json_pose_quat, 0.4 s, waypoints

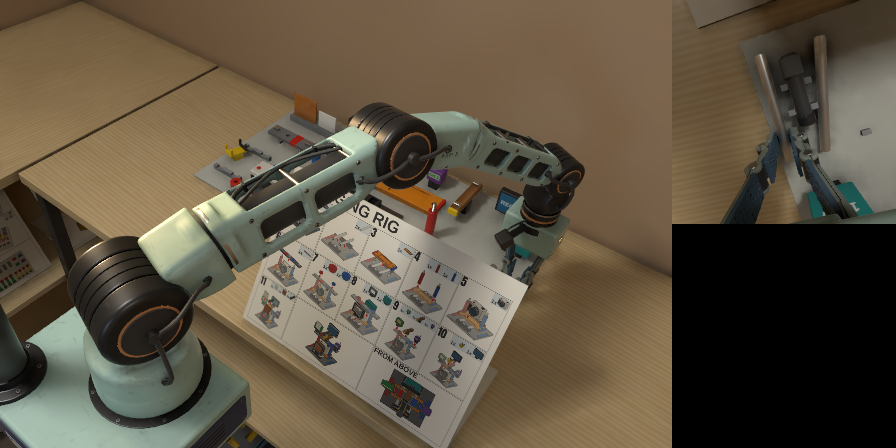R 656 -254 28, 0 0 -100, 3 100 0, 20. Base. Camera -199 -425 912, 60 41 -69, 61 -79 5
{"arm": {"position": [0.656, -0.254, 0.028], "rotation": [0.000, 0.017, 1.000, -0.002], "gripper": 0.020}, "base": [0.000, 0.000, 0.000]}

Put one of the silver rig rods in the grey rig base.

{"arm": {"position": [0.656, -0.253, 0.028], "gripper": 0.000}}
